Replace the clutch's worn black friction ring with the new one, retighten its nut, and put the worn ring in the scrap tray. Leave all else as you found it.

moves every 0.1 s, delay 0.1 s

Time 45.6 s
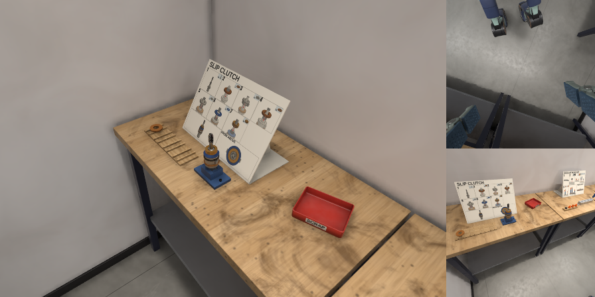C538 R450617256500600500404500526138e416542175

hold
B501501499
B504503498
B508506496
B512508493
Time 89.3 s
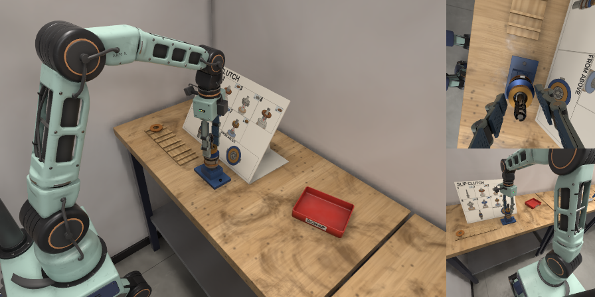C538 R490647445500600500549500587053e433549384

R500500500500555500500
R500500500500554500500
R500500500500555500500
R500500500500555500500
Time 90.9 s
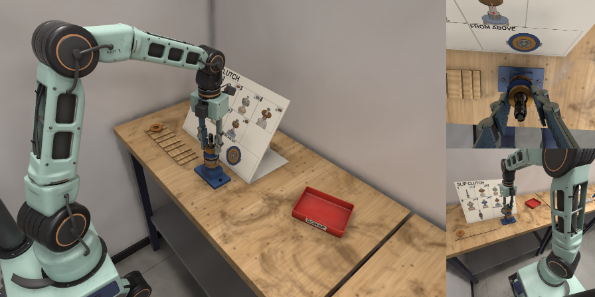C538 R490647445500600500583501445039e429549388

hold
R500500500500477500500
R500500500500454500500
R500500500500445500500
R500500500500445499500
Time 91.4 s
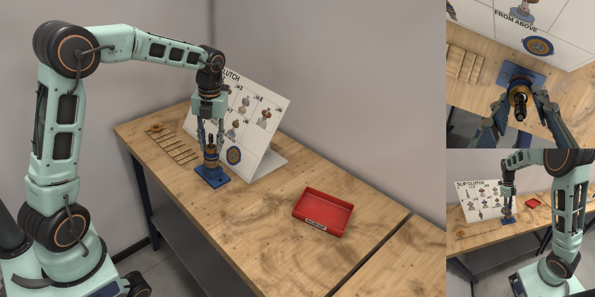C538 R490647445499600500597501475039e430549388

R500500500500445499500
R501500500500444500500
R501500500500445500500
R500500500500446499500
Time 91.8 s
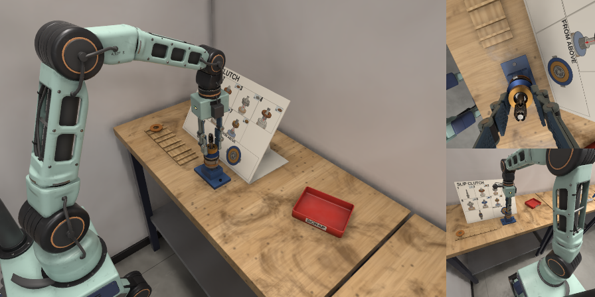C538 R490647445499600500577501564039e432549386

R500500500500446500500
R500500500500445500500
R500500500501444500500
R500500500500446500500
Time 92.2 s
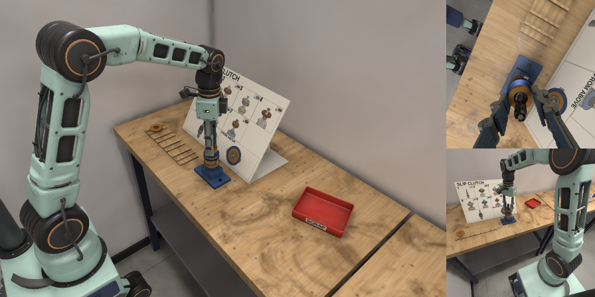C538 R490647445500600500506500600039e433549384

R501500500500445500500
R501500500500444500500
R501500500500444500500
R501500500500445500500
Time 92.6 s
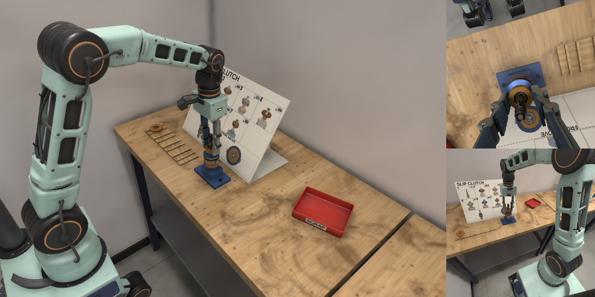C538 R490647445500600500430500572039e435549382

R501500500500445500500
R500500500500445500500
R500500500500445500500
R500500500500445500500
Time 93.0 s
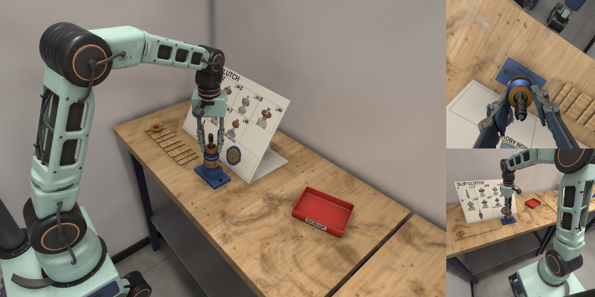C538 R490647445500600500400500498039e437549381

R500500501500445500500
R500500501500445500500
R500500500500444500500e509502493
R500499500500444500500
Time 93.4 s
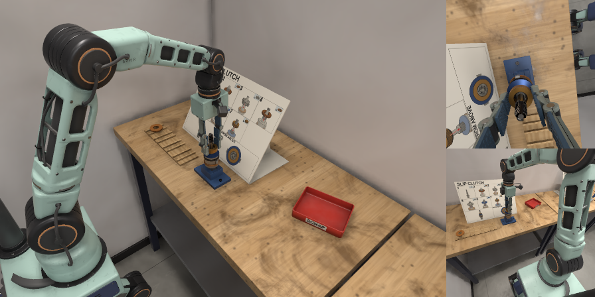C538 R490647445500600500435500424039e439549379

R500499500500446500500
R500499500500445500500
R500500500500444500500
R500500500500444500500
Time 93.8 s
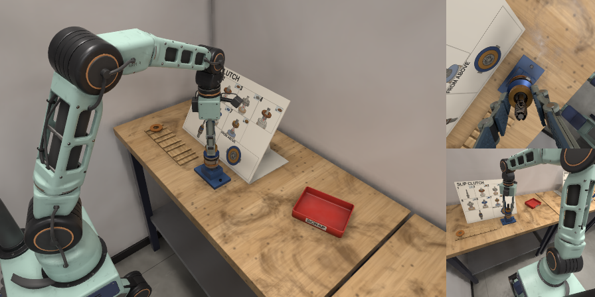C538 R490646445500600500501500400039e442550376

R500500500500446500500
R500500500500449500500
R500499500500468500500
R500499500500488500500
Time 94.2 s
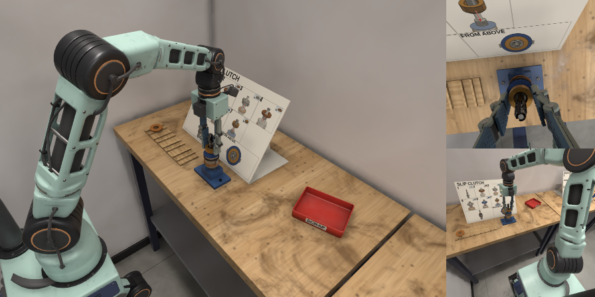C538 R490647445500600500577500436039e445551374

hold
hold
R500497500
R500494500
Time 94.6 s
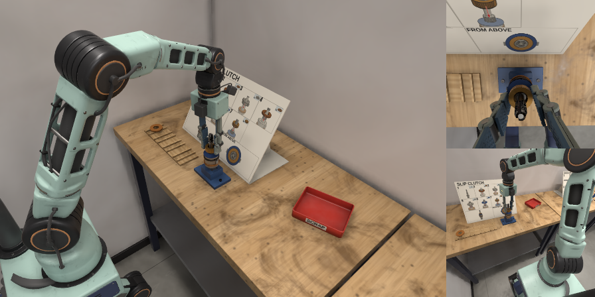C538 R490646445500600500580500440039e446551373

R500492500
R500493500
R500495500
Re502500497
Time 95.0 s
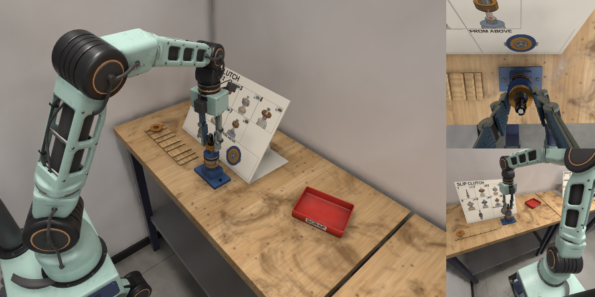C538 R490643445500600500580500440039e445551373

hold
hold
R500494500
R500488500
